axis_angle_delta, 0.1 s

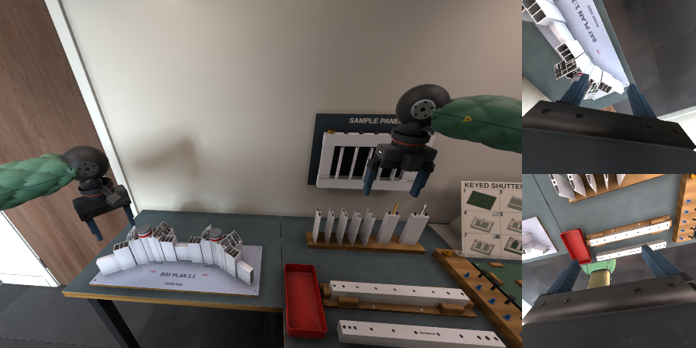R 595 -300 374, 0 0 -100, 0 -100 0, 110. L 542 463 241, 0 0 -100, -77 64 0, 70. Base. Camera 150 8 640, 89 6 -46, 7 -100 0

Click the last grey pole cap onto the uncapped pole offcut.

done
